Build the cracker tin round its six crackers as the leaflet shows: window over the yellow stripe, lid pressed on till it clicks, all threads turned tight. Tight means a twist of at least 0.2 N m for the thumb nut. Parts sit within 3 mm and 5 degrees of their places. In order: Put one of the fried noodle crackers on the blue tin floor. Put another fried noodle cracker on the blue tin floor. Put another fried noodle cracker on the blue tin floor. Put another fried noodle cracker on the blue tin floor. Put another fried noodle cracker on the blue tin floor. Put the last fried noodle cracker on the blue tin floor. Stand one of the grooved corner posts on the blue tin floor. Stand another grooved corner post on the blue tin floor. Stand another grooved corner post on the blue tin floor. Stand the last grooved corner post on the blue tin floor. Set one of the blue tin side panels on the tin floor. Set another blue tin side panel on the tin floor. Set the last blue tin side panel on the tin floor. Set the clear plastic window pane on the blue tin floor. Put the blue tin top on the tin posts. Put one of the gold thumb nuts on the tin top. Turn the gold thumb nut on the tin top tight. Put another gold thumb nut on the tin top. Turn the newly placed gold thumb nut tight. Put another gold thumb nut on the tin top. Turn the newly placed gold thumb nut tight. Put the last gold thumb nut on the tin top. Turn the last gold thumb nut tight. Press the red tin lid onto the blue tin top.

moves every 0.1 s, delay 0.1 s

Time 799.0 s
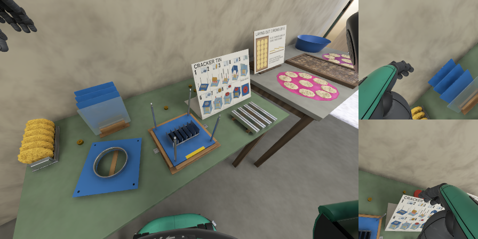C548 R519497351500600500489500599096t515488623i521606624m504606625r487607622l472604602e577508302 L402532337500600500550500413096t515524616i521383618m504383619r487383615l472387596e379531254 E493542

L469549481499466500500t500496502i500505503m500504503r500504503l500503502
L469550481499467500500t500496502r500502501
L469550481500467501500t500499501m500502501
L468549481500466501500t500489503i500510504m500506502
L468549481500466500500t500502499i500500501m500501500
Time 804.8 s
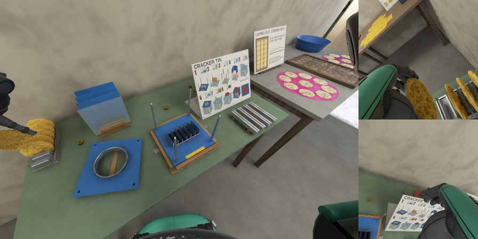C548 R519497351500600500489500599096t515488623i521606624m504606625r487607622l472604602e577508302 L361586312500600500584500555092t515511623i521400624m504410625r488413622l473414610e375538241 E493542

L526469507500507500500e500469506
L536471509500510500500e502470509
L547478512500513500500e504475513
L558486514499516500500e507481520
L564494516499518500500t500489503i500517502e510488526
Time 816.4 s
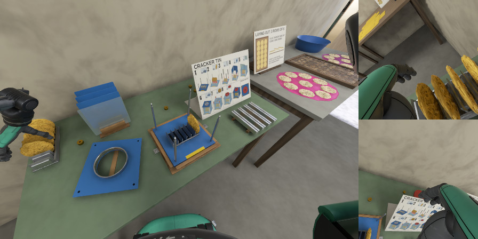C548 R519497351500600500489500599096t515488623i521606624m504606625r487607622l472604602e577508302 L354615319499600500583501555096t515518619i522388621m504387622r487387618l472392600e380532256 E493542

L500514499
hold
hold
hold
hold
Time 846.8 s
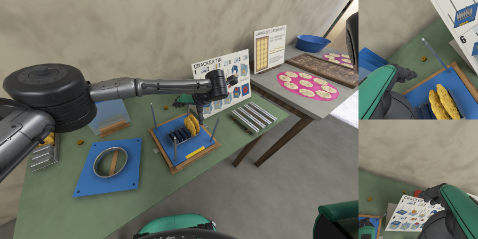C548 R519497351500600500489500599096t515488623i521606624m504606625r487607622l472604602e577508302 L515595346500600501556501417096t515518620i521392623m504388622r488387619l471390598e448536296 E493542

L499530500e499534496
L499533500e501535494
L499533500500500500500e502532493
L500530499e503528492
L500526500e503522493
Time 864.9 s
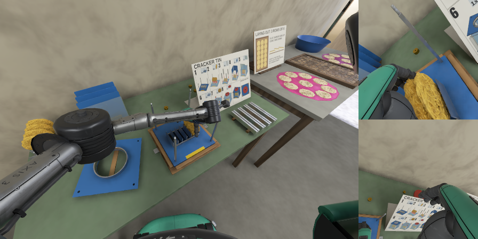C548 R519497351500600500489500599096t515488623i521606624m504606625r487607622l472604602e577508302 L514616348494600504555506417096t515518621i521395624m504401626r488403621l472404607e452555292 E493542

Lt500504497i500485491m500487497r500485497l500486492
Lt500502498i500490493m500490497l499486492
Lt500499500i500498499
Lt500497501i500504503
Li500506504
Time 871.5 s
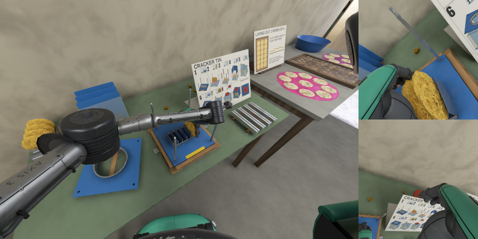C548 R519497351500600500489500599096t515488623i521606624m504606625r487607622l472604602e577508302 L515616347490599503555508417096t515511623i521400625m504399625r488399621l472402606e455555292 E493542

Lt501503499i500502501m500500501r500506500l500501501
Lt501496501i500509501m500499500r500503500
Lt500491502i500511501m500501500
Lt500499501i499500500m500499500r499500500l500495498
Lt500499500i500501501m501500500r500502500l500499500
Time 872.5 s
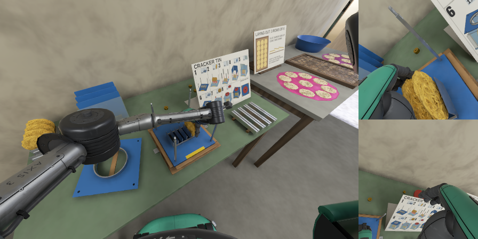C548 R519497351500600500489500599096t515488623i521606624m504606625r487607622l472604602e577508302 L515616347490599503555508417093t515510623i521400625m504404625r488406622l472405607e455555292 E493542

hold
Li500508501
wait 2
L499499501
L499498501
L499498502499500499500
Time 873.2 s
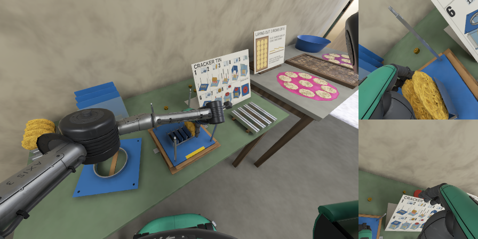C548 R519497351500600500489500599096t515488623i521606624m504606625r487607622l472604602e577508302 L515616347490599503555508417094t515511623i521401625m504404625r488406621l472406607e455555292 E493542

L499500501
L499501501
hold
hold
Lt501494501i499506501
Lt500498501i500502501
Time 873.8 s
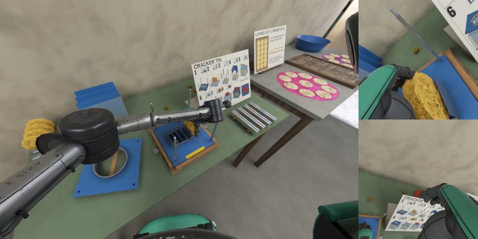C548 R519497351500600500489500599096t515488623i521606624m504606625r487607622l472604602e577508302 L514616348491600502555507417093t515511623i521401625m504404625r488406621l472406607e455555292 E493542

Lt500501500i500499500m500499500r500499500
Lt500502500m500498500r500498500l500499499
Lt500502500i500499500m500497500r500497500l500498499
Lt500502500i500498500m500497500r500497500l500497499
Lt500503499m500493500r500493500l500493497
Lt500507497i500490497m500488498r500487498l500489494
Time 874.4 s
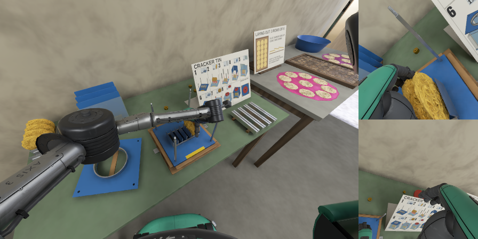C548 R519497351500600500489500599096t515488623i521606624m504606625r487607622l472604602e577508302 L514616348491600502555507417096t515516622i521397625m504400625r488402622l472403606e455555292 E493542

Lt501508495i500488495m500488497r500485497l500487492
Lt500504497i500492496m500492497r500490497
Lt500498500i500499499l499492495
Lt501496502i500499499l499494496
Lt501497501i500498498l499496497
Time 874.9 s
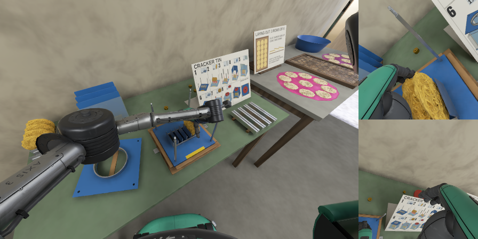C548 R519497351500600500489500599096t515488623i521606624m504606625r487607622l472604602e577508302 L514616348491600502555507417096t515520619i521391623m504388622r488388618l472392600e455555292 E493542

Li500497498l500499499
Lt499500500i500497498
Lt499500500i500497498
Li500496498
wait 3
L500490500
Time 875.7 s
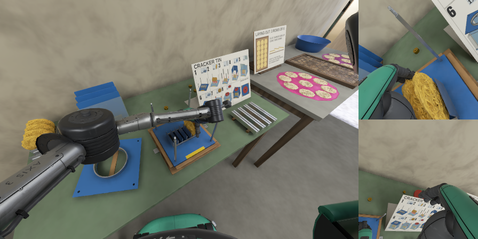C548 R519497351500600500489500599096t515488623i521606624m504606625r487607622l472604602e577508302 L514616348491600502555507417096t515518620i521392623m504388622r488387618l472390598e455555292 E493542

L500478500
L500459500
L500445500
L500434500e495463509
L498431499e495449509
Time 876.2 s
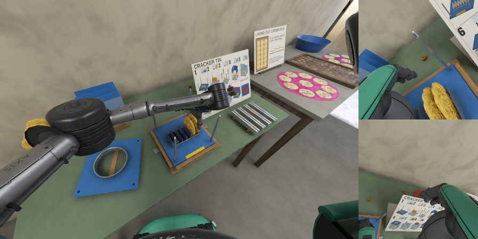C548 R519497351500600500489500599096t515488623i521606624m504606625r487607622l472604602e577508302 L514591348491600502555507417096t515518620i521392623m504388622r488387618l472390598e452545295 E493542

L487433498500496500500e488443507
L473442496500492500500e477447502
L454466493500487499500e466456499
L439489492500483499500e455463494
L430507491500481499500e452472491
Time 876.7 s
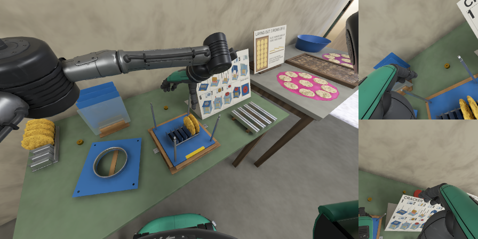C548 R519497351500600500489500599096t515488623i521606624m504606625r487607622l472604602e576508302 L498573346492600502568507427096t515518620i521392623m504388622r488387618l472390598e439521295 E493542

L429512490500481499500e453475487
Re500499500 L430514490500481499500e458474484
L430514490500480500500e460481482
L429515490500480500500e459494482
L429515490500480499500e457504481
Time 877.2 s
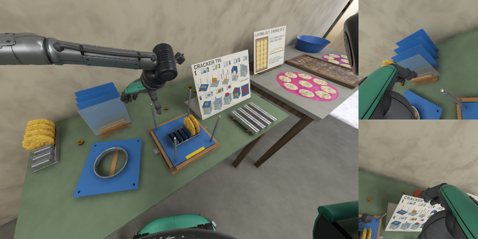C548 R519497351500600500489500599096t515488623i521606624m504606625r487607622l472604602e576508302 L463580341493600501588507453096t515518620i521392623m504388622r488387618l472390598e416512288 E493542

L429515491500480499500e457507478
L429514491500481500500e461508477
L430515490500481500500e464509476
L431513490500481500500e466509474
L431513490501481499500e469509473
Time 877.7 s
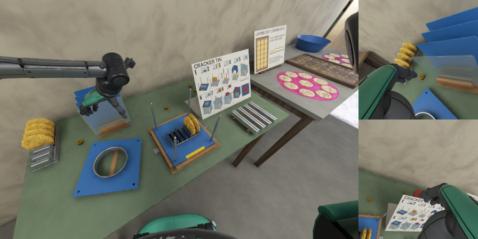C548 R519497351500600500489500599096t515488623i521606624m504606625r487607622l472604602e577508302 L428587337495600500599505484096t515518620i521392623m504388622r488387618l472390598e397516276 E493542

L430514490501481499500e473510474
L430514490501481500500e476509474
L431514490500481500500e480512477
L431514490500481500500e482516478
L431514490501481499500e485513480
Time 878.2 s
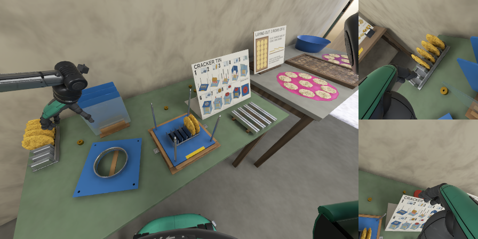C548 R519497351500600500489500599096t515488623i521606624m504606625r487607622l472604602e577508302 L393594332497600499598503517096t515518620i521392623m504388622r488387618l472390598e385522263 E493542

L431513490501481499500
L431513490501481500500
L433513491501482500500
L437512492501483500500
L450510493501486500500e502504504
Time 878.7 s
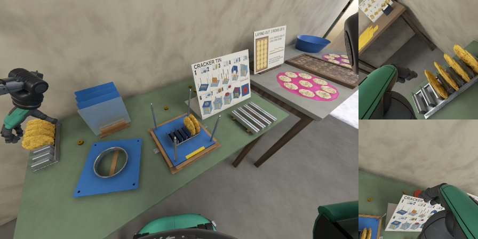C548 R519497351500600500489500599096t515488623i521606624m504606625r487607622l472604602e577508302 L356601328499600500587501550096t515518620i521392623m504388622r488387618l472390598e381527259 E493542

L466507495501490500500e503502506
L483502499e502502504
hold
hold
hold
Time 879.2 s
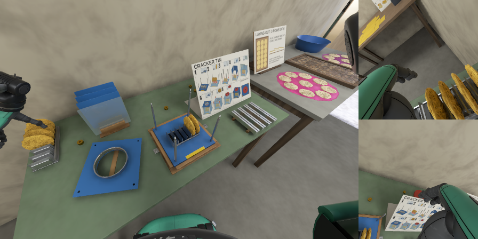C548 R519497351500600500489500599096t515488623i521606624m504606625r487607622l472604602e577508302 L349603327499600500583501555096t515518620i521392623m504388622r488387618l472390598e382528260 E493542

hold
hold
L500511499
L500523499
L500532499
L500532500
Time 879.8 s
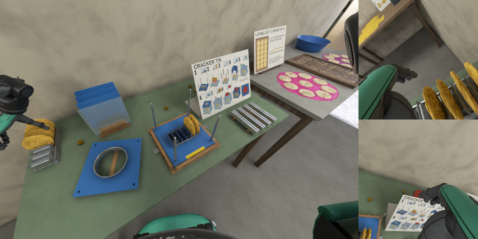C548 R519497351500600500489500599096t515488623i521606624m504606625r487607622l472604602e577508302 L349609327499600500583501555096t515518620i521392623m504388622r488387618l472390598e383531262 E493542

L500529500
L500523500
L500513500
L500505499
Li500497498
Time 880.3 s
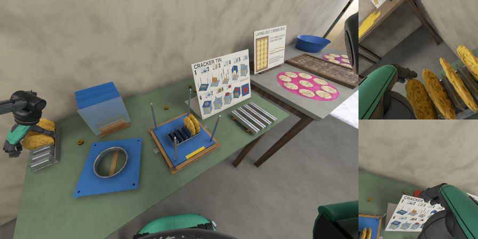C548 R519497351500600500489500599096t515488623i521606624m504606625r487607622l472604602e577508302 L349620327499600500583501555096t515518620i521392623m504388622r488387618l472390598e385536264 E493542

Li500497498
Li500497498
Li500496497
Lt500495503i500507502m500506503r500506503l500505504
Lt500489505i500512502m500511503r500511503l500509506
Lt500488504i500507501m500512502r500512503l500509506
Lt500500499i500498500m500511501l500509505
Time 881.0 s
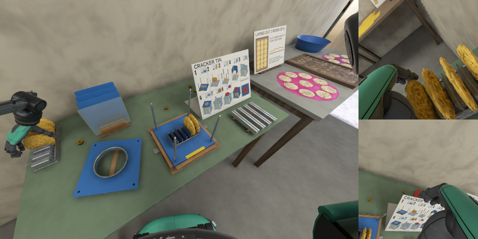C548 R519497351500600500489500599096t515488623i521606624m504606625r487607622l472604602e577508302 L349620327499600500584501555096t515515622i521400626m504396625r488395621l472396603e384536264 E493542

Lr500506500
Lt501500500i500505501m500500501r500506500l500504502
Lt500493503i500508501m500499500r500503500
Lt500488504i500509501m500501500
Lt500487503m500502500r500502500l500501501
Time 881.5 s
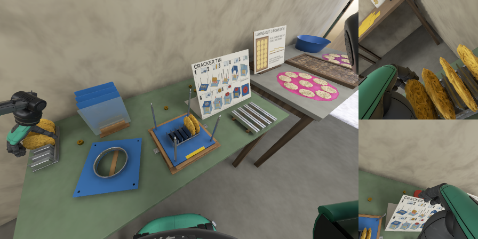C548 R519497351500600500489500599096t515488623i521606624m504606625r487607622l472604602e577508302 L349620327499600500584501555096t515513623i521401625m504402625r488404622l472404607e384536264 E493542

L500500500t500488503i500508502m500502500l500502501
Lt501491503i500511502
hold
hold
Li499510502
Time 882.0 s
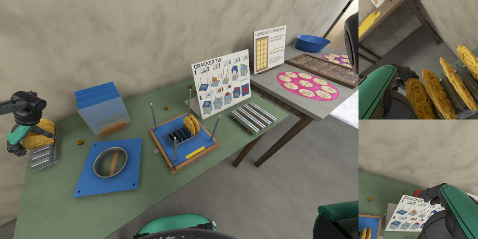C548 R519497351500600500489500599096t515488623i521606624m504606625r487607622l472604602e576508302 L349620327499600500584501555095t515511623i521399625m504404625r488406622l472406607e384536264 E493542

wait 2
L500499500t501491502i499512502
L500496500
L500487500
L500473500e496485496
L500457500
L501442500
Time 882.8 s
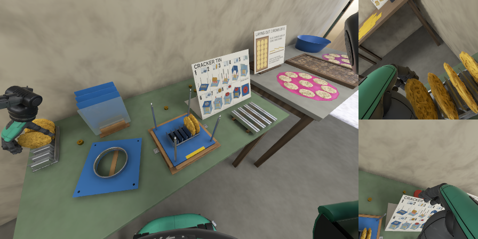C548 R519497351500600500489500599096t515488623i521606624m504606625r487607622l472604602e577508302 L349607327499600500583501555094t515511623i521400625m504404625r488406622l472406607e383530262 E493542

L504434500
L510431500500502500500
L524439502499507500500e496478489
L542451505499512500500
L557467508499516500500
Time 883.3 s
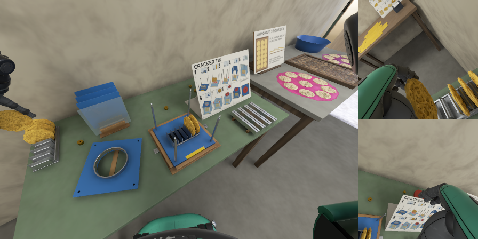C548 R519497352500600500489500599096t515488623i521606624m504606625r487607622l472604602e577509302 L361579328498600501589501546094t515511623i521400625m504404625r488406622l472406607e380521255 E493542

L566483508500518500500
L570493508499520500500e505492506
L571497509499520500500e508491512
L571497509499520499500e511492517
L572497509500520499500e514492521
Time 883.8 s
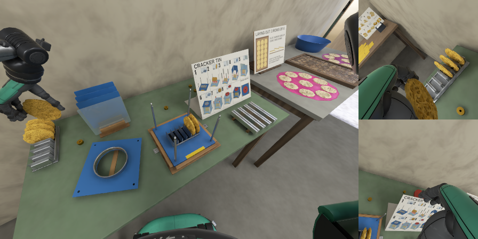C548 R519497351500600500489500599096t515488623i521606624m504606625r487607622l472604602e577508302 L392574331498600501599502517094t515511623i521400625m504404625r488406622l472406607e383516258 E493542

L572498509500520499500e517490523
L572498509500520500500
L571498509499520499500
L571497508499520499500t500492502i500511502
L570497508500520499500e530492528
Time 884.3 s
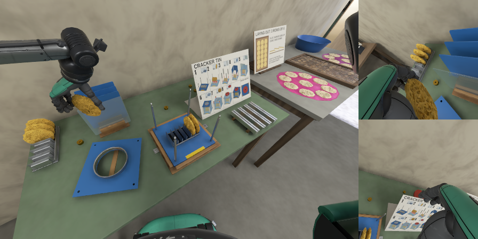C548 R519497351500600500489500599096t515488623i521606624m504606625r487607622l472604602e576508302 L431573336498600500598502479094t515511623i521401625m504404625r488406622l472406607e393512271 E493542

L571498508500520500500e533492528
L570497508500520500500e535492526
L571497509500520499500e538494525
L570498508500520499500e541495523
L570497509500520499500
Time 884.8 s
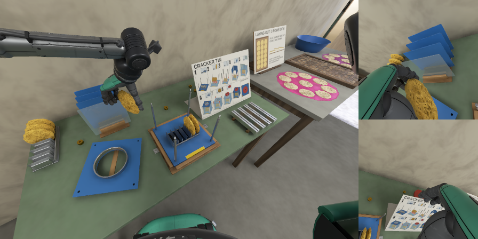C548 R519497351500600500489500599096t515488623i521606624m504606625r487607622l472604602e577508302 L467572340498600500585502447094t515511623i521401625m504404625r488406622l472406607e413509285 E493542

L570497509501520499500
L570496509501520499500
L569500508500520500500e548500513
L568507508500519500500
L556522507501516499500
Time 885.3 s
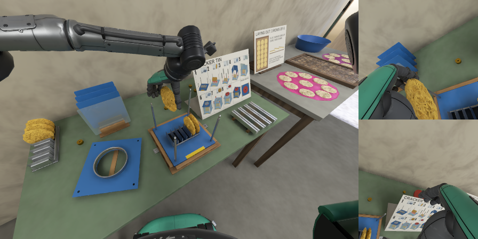C548 R519497351500600500489500599096t515488623i521606624m504606625r487607622l472604602e576508302 L501573343498600500562501422094t515511623i521401625m504404625r488406622l472406607e436509293 E493542

L538541505501511499500
L519548503501506499500
L506542502e508519504
L500526501
L498511501
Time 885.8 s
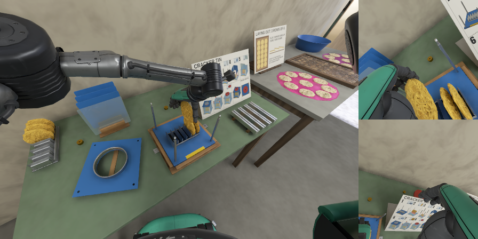C548 R519497351500600500489500599096t515488623i521606624m504606625r487607622l472604602e577508302 L509591344499600501556501417094t515511623i521401625m504404625r488406622l472406607e445519295 E493542

hold
L499500500
hold
hold
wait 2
L499499500
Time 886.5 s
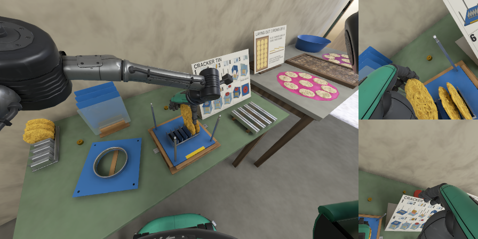C548 R519497351500600500489500599096t515488623i521606624m504606625r487607622l472604602e576508302 L509592344500600501556501417094t515511623i521401625m504404625r488406622l472406607e445520295 E493542

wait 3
L500512501498500500500
L499526502496500500500
L499539501e502531503
L499541500e501537502
L500537499500501500500e501536501
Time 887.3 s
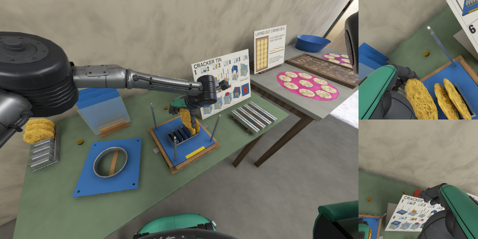C548 R519497351500600500489500599096t515488623i521606624m504606625r487607622l472604602e576508302 L508603345499600497556498417094t515511623i521401625m504404625r488406622l472406607e446530296 E493542

L500528500e500530499
L500522499500500500500e499526498
L499517500e500518498
L499511500
hold
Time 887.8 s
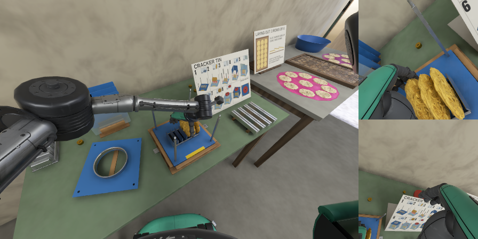C548 R519497351500600500489500599096t515488623i521606624m504606625r487607622l472604602e576508302 L508616345499600497556498417094t515511623i521401625m504404625r488406622l472406607e446541296 E493542

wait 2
Lt500496501i499505501
Lt500499500i500501500
Lt500501500i500499500m500499500r500499500l500499500
Lt500501500i500498500m500498500r500498500l500498499
Lt500502500i500498500m500497500r500497500l500497499
Lt500502499i500498500m500496500r500496500l500496498
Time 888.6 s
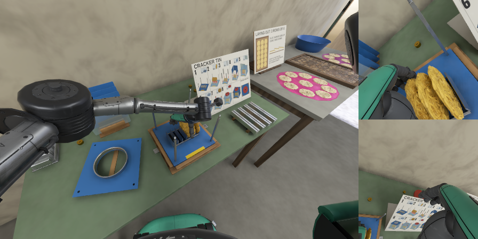C548 R519497351500600500489500599096t515488623i521606624m504606625r487607622l472604602e576508302 L508616345500600497556498417096t515514622i521397625m504402626r488404622l472406607e446541296 E493542

Lt500506497i500493498m500489499r500490499l500493497
Lt500507496i500490496m500486497r500484497l500487492
Lt500503498i500493497
Li500497498
Lt502498501m500499499r500498499l500497498
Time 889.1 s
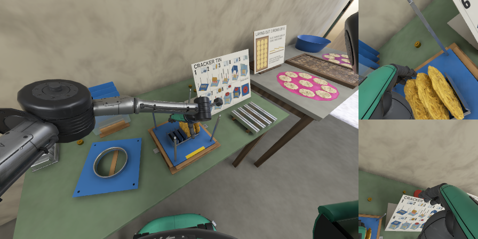C548 R519497351500600500489500599096t515488623i521606624m504606625r487607622l472604602e576508302 L508616345500600497556498417096t515519619i521388621m504388623r488388619l472391599e446541296 E493542

hold
hold
Lt499500500
hold
hold
R506502499500499500500e509500497 L501495499
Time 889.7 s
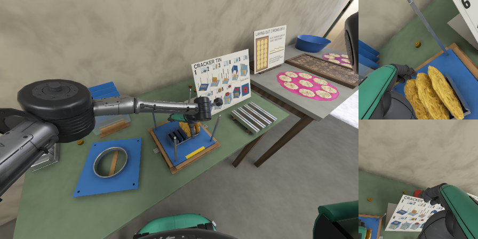C548 R519497351500600500489500599096t515488623i521606624m504606625r487607622l472604602e576508302 L508616345500600497556498417096t516518620i521388621m504388622r488387618l472390598e446541296 E493542

R516507497500496500500e525501491 L501487499
R531514495500493500500e543505483 L502474499
R544520493500490500500e554508475 L502460499
R552524492500489501500e555517472 L501449499
R555525491500488501500e551523470 L500444500
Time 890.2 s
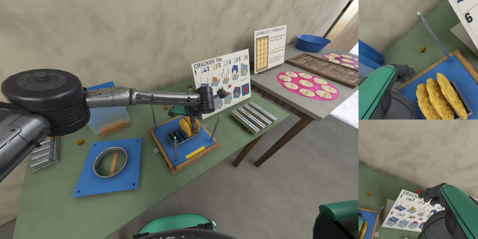C548 R535504349500600501477499597096t515488623i521606624m504606625r487607622l472604602e597511293 L509601345500600498556498417096t516518620i521388621m504388622r488387618l472390598e444533296 E493542

R555527491499487500500 L500451499
R555525492500487500500 L500461500
R555526493500487500500 L500477499
R556526492500487500500 L500489500
R554525492499488500500
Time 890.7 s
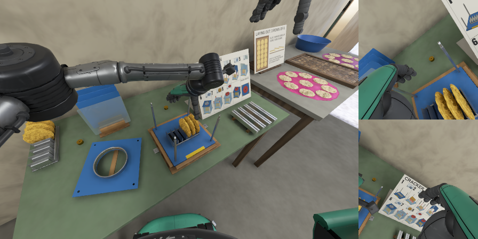C548 R563518345500600501455499589096t515488623i521606624m504606625r487607622l472604602e617524275 L509584344499600497556498417096t516518620i521388621m504388622r488387618l472390598e442526296 E493542

R551524493499489500500
R542519494500490500500
R531514495500493500500
R518508497500496500500
R508504499
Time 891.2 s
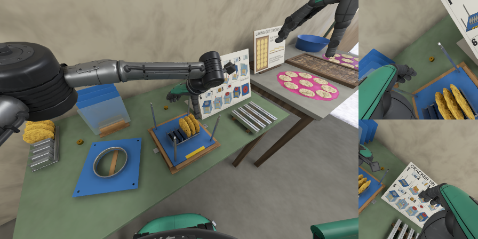C548 R582527342499600500443499582096t515488623i521606624m504606625r487607622l472604602e624527260 L509584345499600497556498417096t516518620i521388621m504388622r488387618l472390598e442526296 E493542

hold
hold
hold
R500502500 L500502500e499510501
R500510501499499500500e499514505 L500510500e498535503
R500520502e498527509 L499521500499500500500e497560504
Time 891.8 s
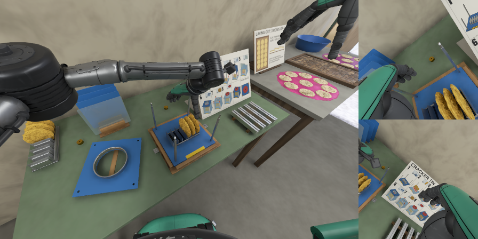C548 R583527341500600500442500582096t515488623i521606624m504606625r487607622l472604602e624528260 L509584344500600498556498417096t516518620i521388621m504388622r488387618l472390598e442530296 E493542

R499528503499500500500e499534508 L499529501e499572503
R499528502e500533505 L499530501e502572501
R500525499e500531504 L499527500e506568499
R501519497e499530507 L499520499e506556500
R500510497501500500500e497529512 L500510498501500501500e504534504
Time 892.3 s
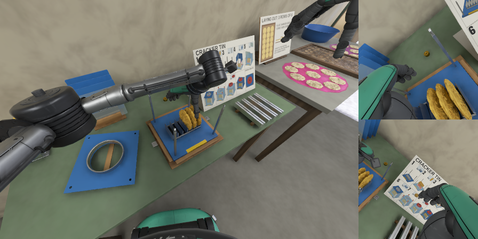C551 R584528337499600499442500582096t515488623i521606624m504606625r487607622l472604602e625532258 L509585340500600496556497417096t516518620i521388621m504388622r488387618l472390598e444552292 E493542

R500502498e497519510
R500498499
hold
L500501498
hold
